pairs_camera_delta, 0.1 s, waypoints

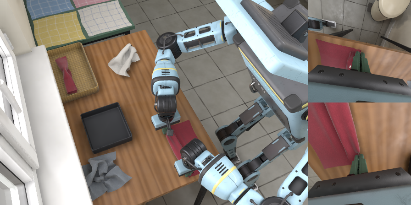R 49 124 1288, 1 57 82, -93 31 -21, 2. L 135 285 1179, 0 56 83, -92 32 -22, 3. Base. Camera 1148, 0 -56 -83

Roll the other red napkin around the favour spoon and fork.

R: position x=+0 y=+0 z=+1 rotation rx=+0.1 ry=+0.1 rz=+0.0 grip=+1 | L: position x=+0 y=+1 z=+0 rotation rx=-0.5 ry=-0.5 rz=+0.2 grip=+1 | base forward=+0 left=+1 turn_left=+0.0
